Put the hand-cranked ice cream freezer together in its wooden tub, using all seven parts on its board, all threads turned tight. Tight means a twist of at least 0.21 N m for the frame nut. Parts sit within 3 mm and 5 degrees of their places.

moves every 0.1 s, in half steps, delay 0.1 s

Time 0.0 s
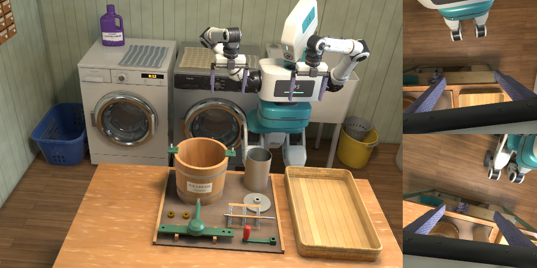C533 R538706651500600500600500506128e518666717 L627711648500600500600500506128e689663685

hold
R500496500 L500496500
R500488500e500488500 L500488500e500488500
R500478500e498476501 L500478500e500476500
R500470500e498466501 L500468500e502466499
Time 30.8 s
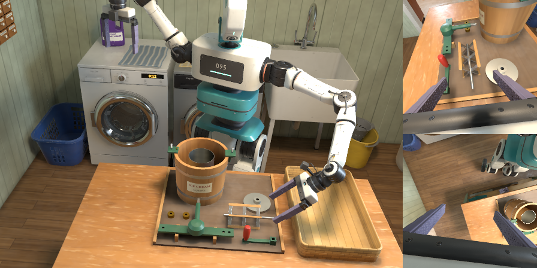C533 R423656644500600500589500455128e439617712 L577764523429571503506501600121e645679583

L484552502502500500460
L486554500
L488548500
L490538500500500500460
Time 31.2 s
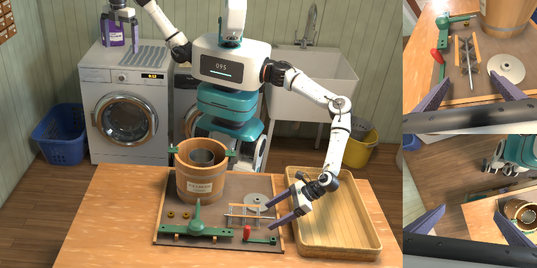C533 R423656644500600500589500455128e439617712 L574775524429571504506500600085e640685580

L494522500498500500461
hold
hold
hold
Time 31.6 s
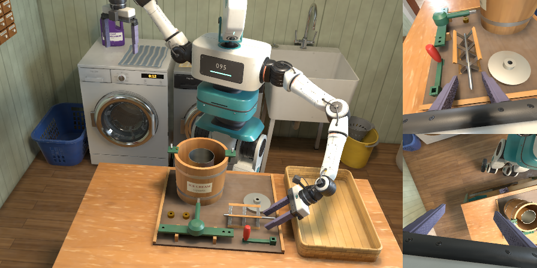C533 R423656644500600500589500455128e439617712 L573778524429571504506501600046e639686579

hold
hold
L500500500500500500460
L500500500500500500460
L500500500502500500475
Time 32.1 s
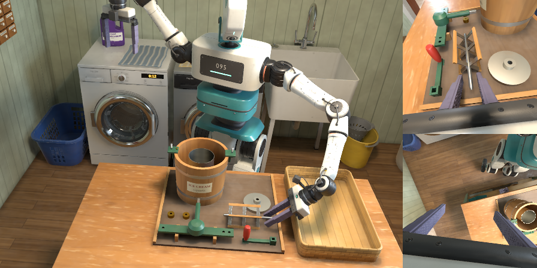C533 R423656644500600500589500455128e439617712 L573778524429571504506501600015e639686579

hold
hold
hold
L498490498498500500500
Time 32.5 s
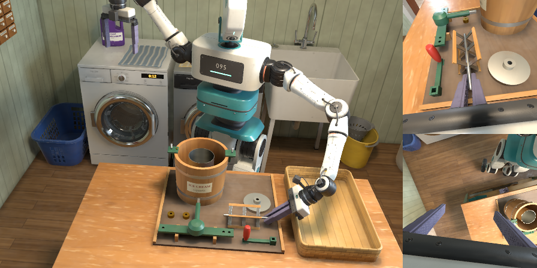C533 R423656644500600500589500455128e439617712 L573778524429571504506500600009e639686579

L494472496498500498500
L486444496494502498500
L482418500488506500500
L478402505486508500500e533454523
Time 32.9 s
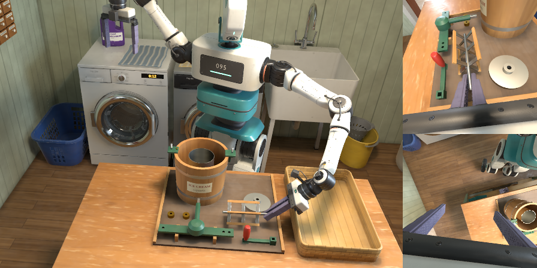C533 R423656644500600500589500455128e439616712 L571767523432573502508505600009e643680581

L476398507484508498500
L474398507482508496500
L474398507482510496500
L474396505482510498500
